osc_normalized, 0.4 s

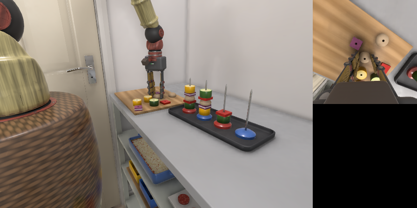R 593 61 34, 1 0 -100, 21 -98 1, 38. Camera -20 -510 279, 69 65 -33, 68 -74 -3

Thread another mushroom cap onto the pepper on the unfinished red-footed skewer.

[-0.009, -0.047, 0.244, 0.003, 0.006, -0.007, 0.43]
